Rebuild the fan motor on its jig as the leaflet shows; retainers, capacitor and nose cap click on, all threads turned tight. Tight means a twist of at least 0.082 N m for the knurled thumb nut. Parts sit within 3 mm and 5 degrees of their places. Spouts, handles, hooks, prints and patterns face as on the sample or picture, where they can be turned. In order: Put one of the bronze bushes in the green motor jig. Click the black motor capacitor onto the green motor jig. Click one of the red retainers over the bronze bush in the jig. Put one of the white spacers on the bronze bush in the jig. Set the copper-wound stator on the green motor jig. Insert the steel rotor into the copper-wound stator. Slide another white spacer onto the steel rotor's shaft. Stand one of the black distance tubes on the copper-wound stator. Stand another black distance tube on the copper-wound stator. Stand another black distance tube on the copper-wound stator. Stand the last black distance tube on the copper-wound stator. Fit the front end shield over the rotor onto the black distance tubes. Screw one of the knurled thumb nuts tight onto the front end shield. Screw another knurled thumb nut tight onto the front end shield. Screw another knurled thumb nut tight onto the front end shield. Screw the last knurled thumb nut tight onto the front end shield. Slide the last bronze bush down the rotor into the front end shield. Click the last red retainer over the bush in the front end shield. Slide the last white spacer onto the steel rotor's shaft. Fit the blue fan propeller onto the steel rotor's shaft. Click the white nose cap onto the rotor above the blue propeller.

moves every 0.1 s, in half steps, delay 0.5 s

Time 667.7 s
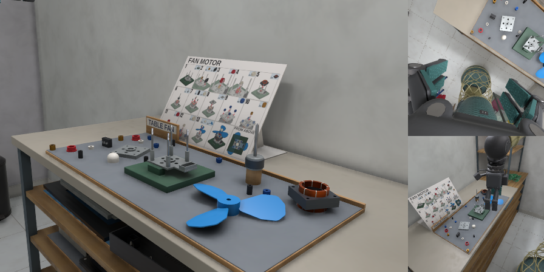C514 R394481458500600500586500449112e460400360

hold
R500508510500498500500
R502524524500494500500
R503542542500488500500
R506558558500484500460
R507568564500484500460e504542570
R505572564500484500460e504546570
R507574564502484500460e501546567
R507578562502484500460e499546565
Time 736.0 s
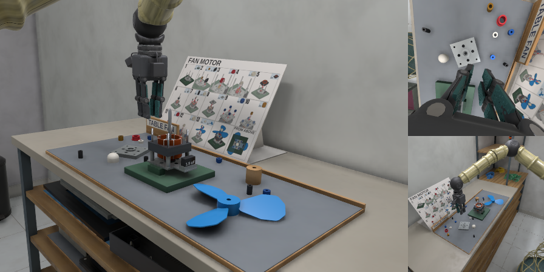C514 R465546498500600499579501561022e500448387

R487528531502504500500
R494514513
hold
hold
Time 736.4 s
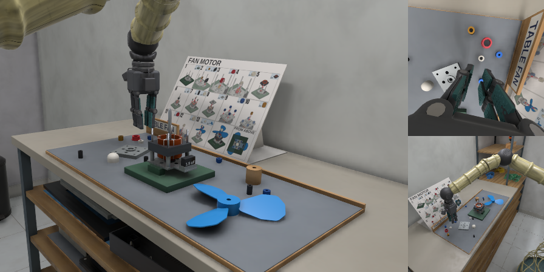C514 R457558515500600499583501555022e489459404

R500498500
hold
hold
hold
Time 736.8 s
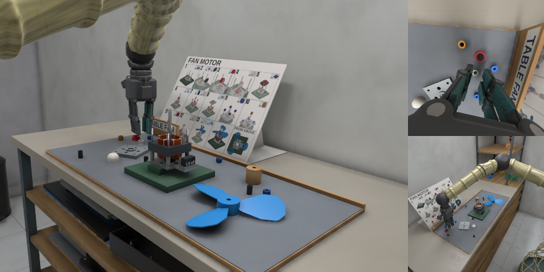C514 R455563521500600499585500553022e483466411

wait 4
R498512498
R496526499
R496532499
R498528500e505518503
R500518500
R500510500
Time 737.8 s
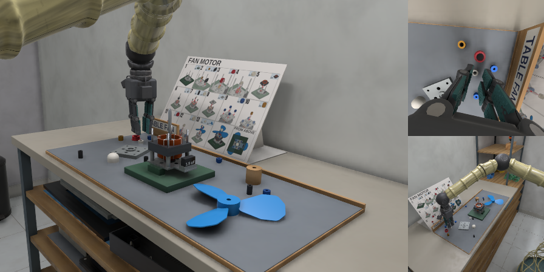C514 R455563521500600500585500553022e483466411

hold
hold
R500500500500500500486
hold
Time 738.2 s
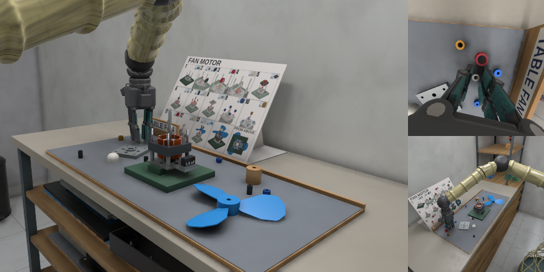C514 R454569521500600499585500553022e483468412

hold
hold
hold
hold
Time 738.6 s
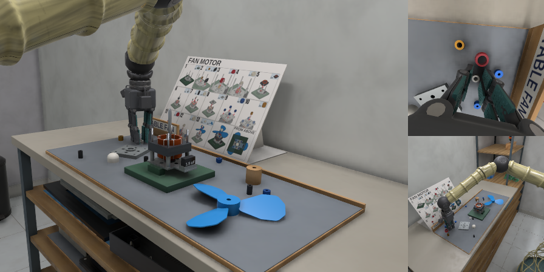C514 R454570521500600500585500553022e483469413

R500476498
R501450496
R504424487
R508412478e515452467
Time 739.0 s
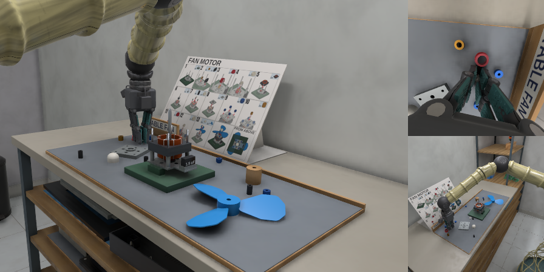C514 R454570521500600499585500553010e483470413

R516408465e525446455
R522414452e529444446
R524424441e534444437
R527432432e537446433
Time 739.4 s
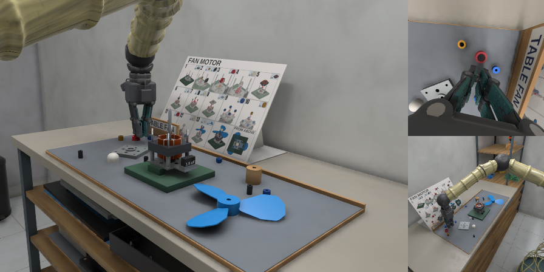C514 R454563521500600500585500553010e483466411

R532442425e542454428
R537452419
R538460414
R538466412
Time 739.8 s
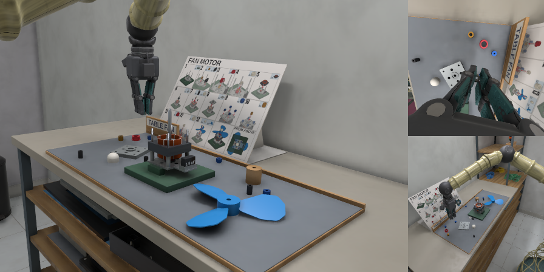C514 R459542510500600500585500553010e490451398

R537474410e546476415
R541482408e548484413
R543488407e545486411
R541492410e542490414
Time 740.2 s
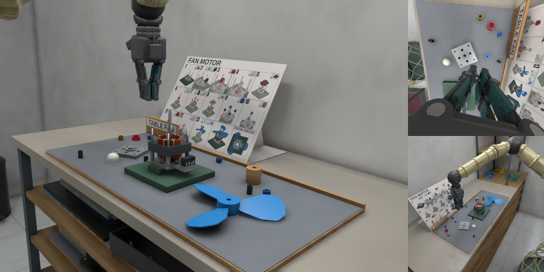C514 R466532496500600500585500553010e497444386

R536498415e537496419
R533504423e532500427
R525508445e523504447
R514510465
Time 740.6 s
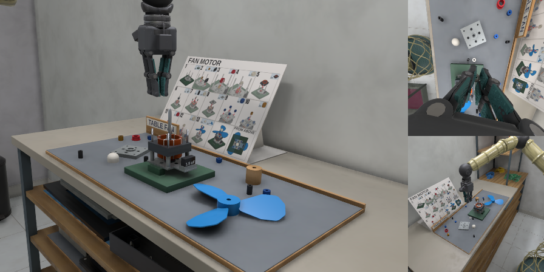C514 R474527476500600500585499553010e507437367

R505510485
R501504496
hold
hold
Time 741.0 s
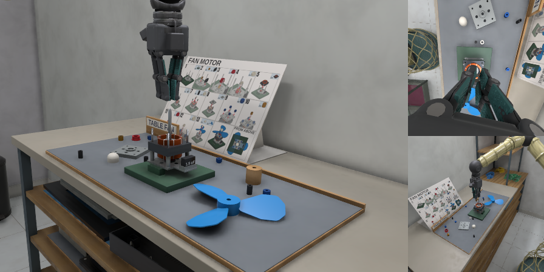C514 R482526458500600500585500553010e515436349

hold
hold
hold
R500516500
R500534502
